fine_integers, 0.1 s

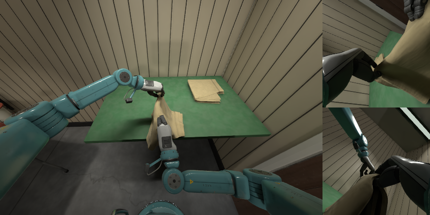R 447 3 185, 94 11 -31, 31 3 95, 1, tips 16 36 126, 21 52 126, 9 53 127. L 616 9 188, 38 -25 -89, -4 96 -29, 0, tips 14 -41 123, 16 -58 125, 6 -45 63. Base. Head 0 45. Camera 150 0 564, 71 0 -71, 0 -100 0
44734,253,18501,13757,15333,11202,143,1593,3596,12601,2108,5190,12561,894,5288,12721,61555,929,18814,-1306,27285,-3894,0,1436,-4060,12266,1639,-5801,12455,641,-4494,6261,0,0,0,-22,7858

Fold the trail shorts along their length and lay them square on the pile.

44780,203,20219,13835,15313,11074,0,1947,7478,10697,1861,3019,11414,465,3719,11889,61671,902,20494,-1382,27226,-4240,0,1870,-6714,10966,2138,-3016,11034,639,-4496,6251,-4,-1,0,-40,7859
